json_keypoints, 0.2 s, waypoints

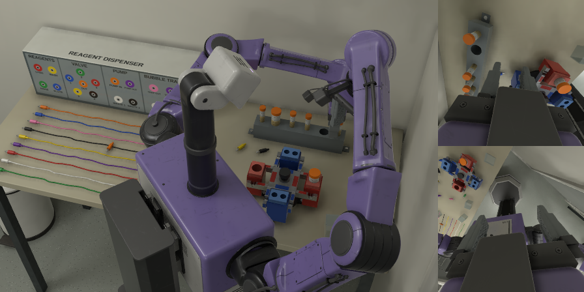R 333 -131 560, 0 0 -100, 0 -100 0, 94. L 586 190 177, 0 -1 -100, -62 -79 1, 38. Base. Camera -307 -727 1414, 33 60 -72, 87 -50 -2
{"right": {"points": [332.8, -131.2, 680.0, 332.9, -74.1, 560.1, 333.0, -188.1, 560.0]}, "left": {"points": [587.1, 190.6, 297.3, 568.5, 166.9, 177.5, 604.5, 213.0, 177.0]}, "base": [0.0, 0.0, 0.000]}

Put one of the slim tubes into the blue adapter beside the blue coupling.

{"right": {"points": [333.2, -131.3, 679.7, 333.2, -74.2, 559.8, 333.3, -188.2, 559.7]}, "left": {"points": [645.8, 231.7, 288.4, 627.3, 209.3, 168.3, 665.4, 253.7, 168.4]}, "base": [-0.1, 0.0, 0.000]}
